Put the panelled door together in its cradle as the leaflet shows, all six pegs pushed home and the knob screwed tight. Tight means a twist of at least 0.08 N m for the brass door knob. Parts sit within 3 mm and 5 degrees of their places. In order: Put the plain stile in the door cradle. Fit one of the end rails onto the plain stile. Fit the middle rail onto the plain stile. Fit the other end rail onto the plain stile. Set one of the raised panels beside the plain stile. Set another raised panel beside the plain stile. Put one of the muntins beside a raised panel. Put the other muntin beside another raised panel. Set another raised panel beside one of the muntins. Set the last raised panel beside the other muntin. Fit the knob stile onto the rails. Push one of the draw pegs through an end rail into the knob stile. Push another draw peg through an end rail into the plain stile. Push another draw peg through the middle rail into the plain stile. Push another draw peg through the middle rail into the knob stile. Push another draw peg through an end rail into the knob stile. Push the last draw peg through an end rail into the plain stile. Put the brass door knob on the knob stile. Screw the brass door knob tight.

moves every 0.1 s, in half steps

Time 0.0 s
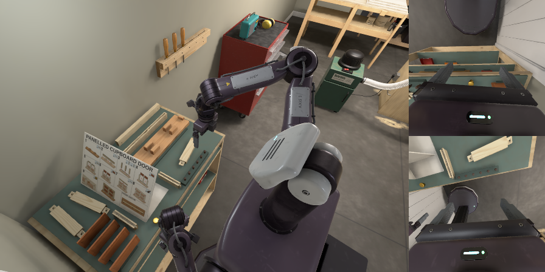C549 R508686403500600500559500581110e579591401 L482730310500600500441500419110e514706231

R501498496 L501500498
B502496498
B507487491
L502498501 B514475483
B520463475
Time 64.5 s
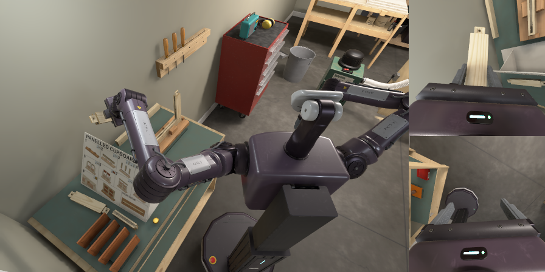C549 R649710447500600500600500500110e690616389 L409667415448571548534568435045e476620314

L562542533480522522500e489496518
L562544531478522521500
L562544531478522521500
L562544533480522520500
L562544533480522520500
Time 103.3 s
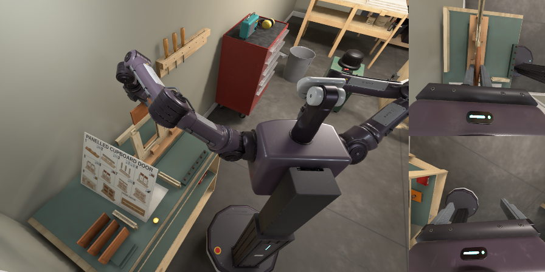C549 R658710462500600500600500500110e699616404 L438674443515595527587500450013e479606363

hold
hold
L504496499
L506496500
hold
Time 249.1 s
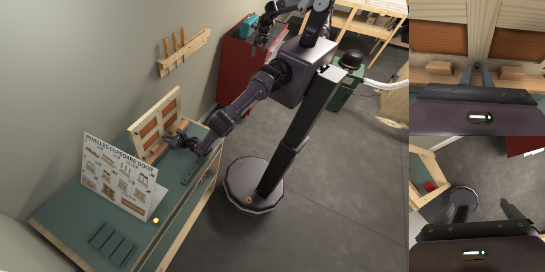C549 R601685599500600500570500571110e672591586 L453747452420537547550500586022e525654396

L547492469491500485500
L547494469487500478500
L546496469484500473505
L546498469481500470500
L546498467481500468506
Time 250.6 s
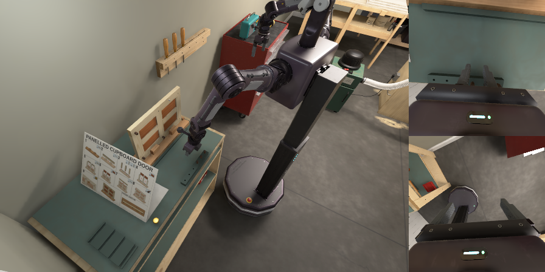C549 R602685598500600500570500571110e672591586 L491745424482598510551500586029e525606399

L548492467481500468500
L546492467481500468500
L542492468483500471500
L538492473486500474500
L527494482490500483500
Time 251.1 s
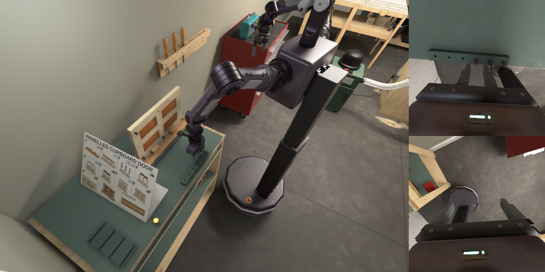C549 R602685598500600500570500571110e672591586 L502743416509599495550500586029e524605402

L517496490494500490500
L510498494497500495500
hold
L502498501
hold
hold
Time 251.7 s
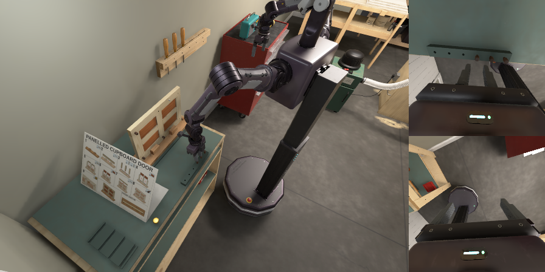C549 R602685598500600500570500571110e672591586 L503743415513599493550500586029e523606402

L502512501
L502526501
L502534499
L501536498
L502532501
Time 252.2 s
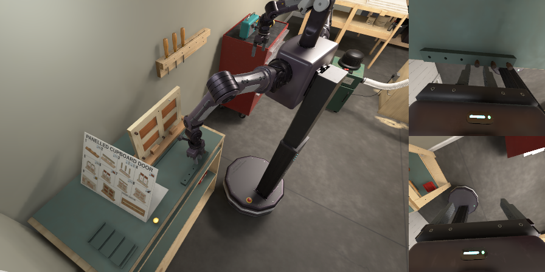C549 R602685598500600500570500571110e672591586 L503751415513599493550500586029e521613400

L502524501
L502514501
L502506501
hold
hold
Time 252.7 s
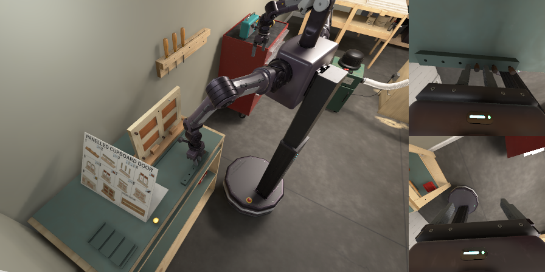C549 R602685598500600500570500571110e672591586 L502754415512599493550500586029e521618399

L502498499499500502471
hold
hold
L504498501
hold
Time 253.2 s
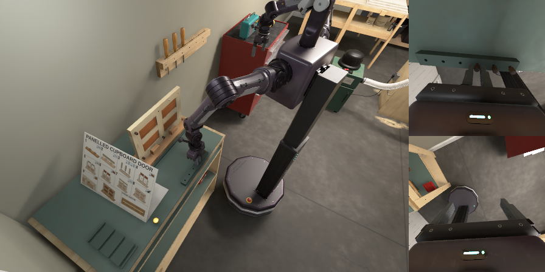C549 R602685598500600500570500571110e672591586 L503754415512599493550500586012e521617399

hold
hold
hold
L502486499
L502472501
L499462504501500502500
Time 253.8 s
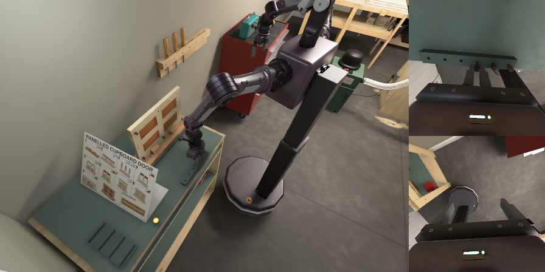C549 R602685598500600500570500571110e672591586 L502750415511599493550500586012e521614400

L494456507504500507500
L482456514510500517500
L474460522514500524500
L468462527518500527500
L466462528519500530500
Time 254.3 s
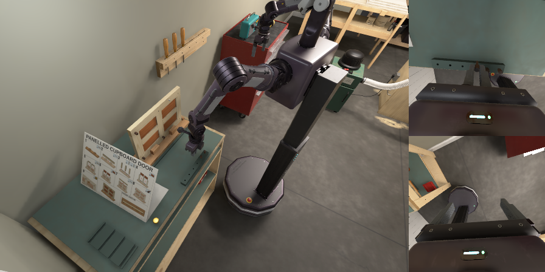C549 R602685598500600500570500571110e672591586 L495739421492600505550500586012e526601402

L464462528519500532500
L464462528518500534500
L464462528518500534500
L465460530520500532500
L463460530520500532500
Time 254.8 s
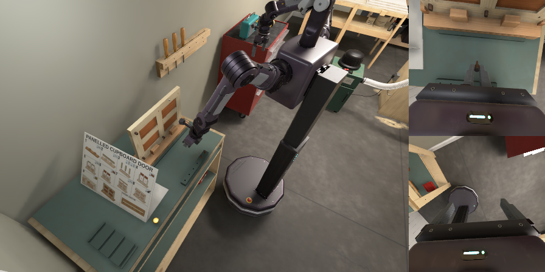C549 R602685598500600500570500571110e672591586 L485729429462590522550500586012e532595400

L466460528519500532500
L466458526519500532500
L466458528519500532500
L466458528519500532500
L468458527519500532500
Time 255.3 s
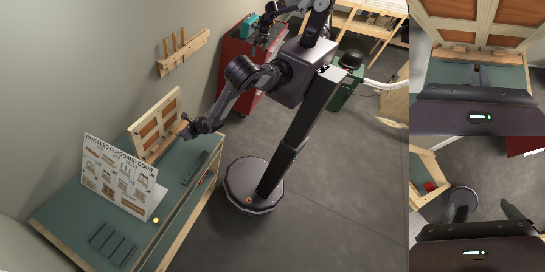C549 R602685598500600500570500571110e672591586 L474717437438570536550500587012e535596396

L466456526518500534500
L466458526518500534500
L468456527520500532500
L468456527520500532500
L470456527519500532500
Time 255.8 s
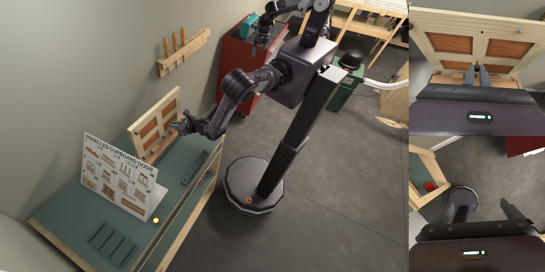C549 R602685598500600500570500571110e672591586 L465706444421540546550500587012e533606392

L471456525519500532500
L473458524517500529500
L478462521514500526500
L486474513509500519500
L494486507506500510500
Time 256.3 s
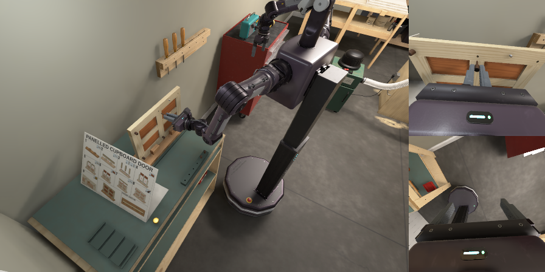C549 R602685598500600500570500571110e672591586 L458697449415516550550500587012e529617391

L499492504503500505500
hold
hold
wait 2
L499498502500500500508
L494498507501500502500
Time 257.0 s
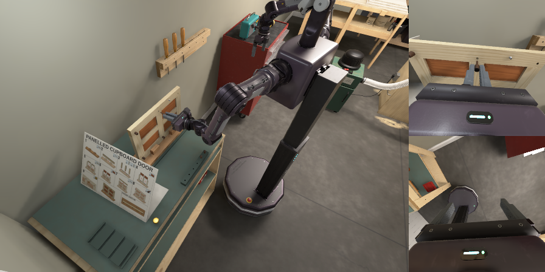C549 R602685598500600500570500571110e672591586 L457696450414514550550500587012e529618391

L489496510
L487496509
L488496507
L490498508500500500508
L489498510
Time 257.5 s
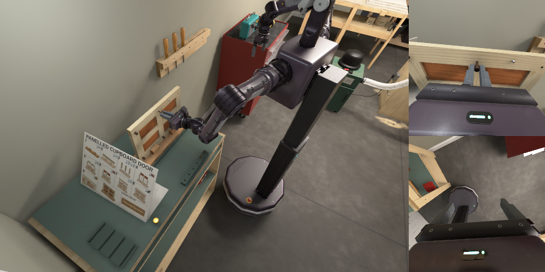C549 R602685598500600500570500571110e672591586 L453696453414513550550500587012e528620391

L487498511
L485496510
L487496509
L495498505
L499498502
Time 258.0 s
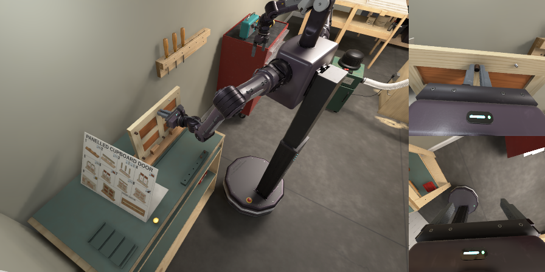C549 R602685598500600500570500571110e672591586 L449696455414513550550500587012e528621391

hold
L502498501
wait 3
L502498499500500500510
hold
hold
L504498501
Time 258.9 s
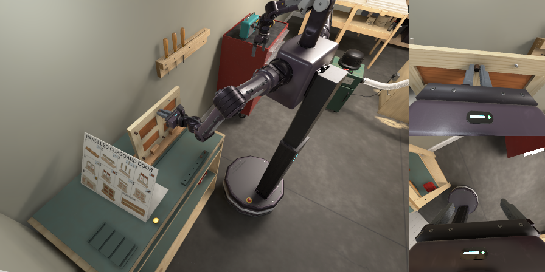C549 R602685598500600500570500571110e672591586 L449696455414513550550500587020e528621391

hold
hold
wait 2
L517494492
L529494483498500499500
L539500479495500495500
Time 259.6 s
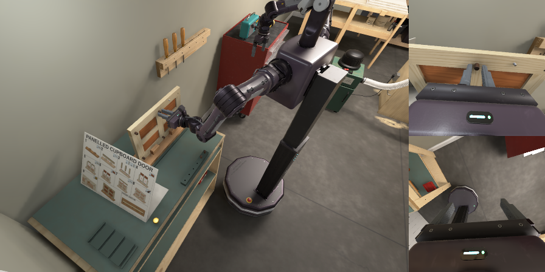C549 R601685598500600500570500571110e672591586 L452696453414514550550500587022e528619391

L545508477493500488503
L545520479489500479500
L542534480484500473504
L540538482483500471500
L541540480481502468505
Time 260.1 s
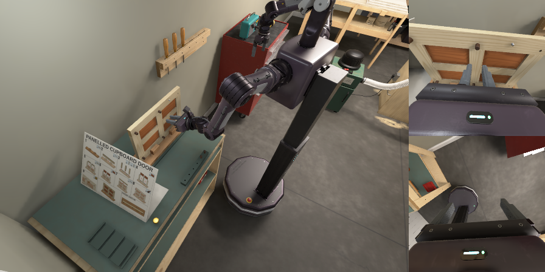C549 R602685598500600500570500571110e672591586 L463703447419537546550500587026e532608392

L542540480481502468500
L542538480483500469500
L543538478481500468500
L543538478481500470500
L545538479481500470503
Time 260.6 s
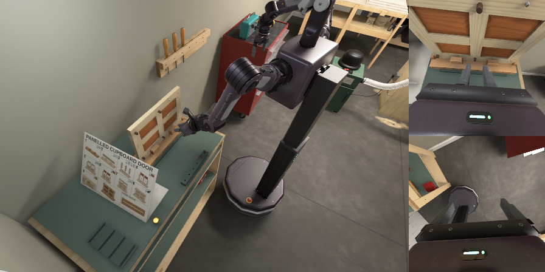C549 R602685598500600500570500571110e672591586 L474714442435566538550500586027e535597396

L543538478481500468500
L543536478481500468500
L545536479481500468500
L545536477481500468500
L545536477481500468500
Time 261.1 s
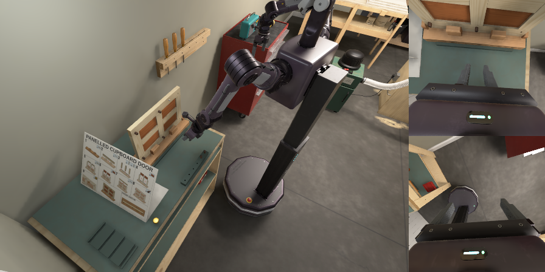C549 R602685599500600500570500571110e672591586 L486725436458588524550500586030e534593399

L545534479483500469500
L545534479483500471500
L545534477481500470500
L545532477481500468500
L545532477481500468500
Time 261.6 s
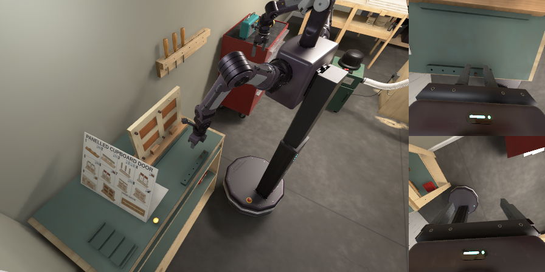C549 R602685598500600500570500571110e672591586 L498735430486599508550500586030e529597402

L543532476481500470500
L541528478482500473500
L538522481486500476500
L528514487490500483500
L516508494494500490500
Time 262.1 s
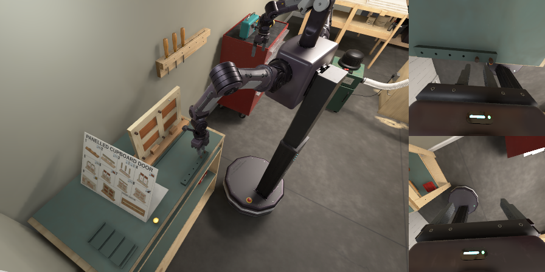C549 R602685598500600500570500571110e672591586 L508742424510599494550500586030e523606402

L507502498
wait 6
L502500499
hold
hold
hold
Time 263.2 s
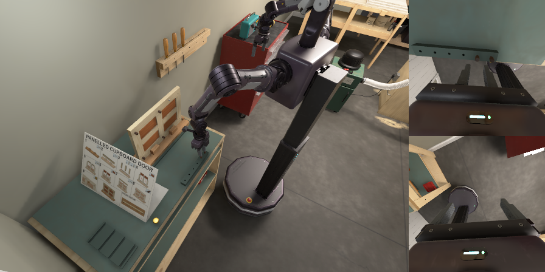C549 R602685598500600500570500571110e672591586 L508743424512599493550500586030e523607402

L502512501
L502526501
L502534499
L501536498
L502530499
